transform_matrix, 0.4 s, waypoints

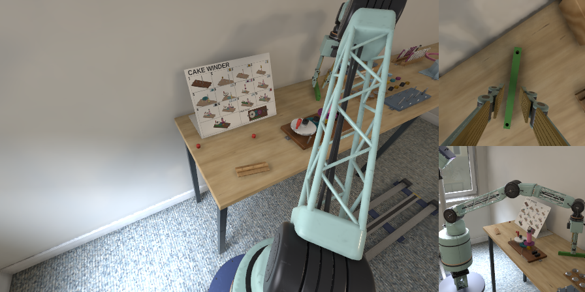R 695 -820 56, 0 0 -100, -66 -75 0, 38. Base. Camera 51 174 608, 61 -31 -73, -46 -89 0
matrix: 0.752 -0.659 -0.003 0.695 -0.659 -0.752 0.005 -0.820 -0.006 -0.002 -1.000 0.056; gripper: 0.038
base: 0.000 0.000 0.000

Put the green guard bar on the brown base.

matrix: 0.752 -0.659 -0.001 0.695 -0.659 -0.752 0.003 -0.820 -0.003 -0.001 -1.000 0.034
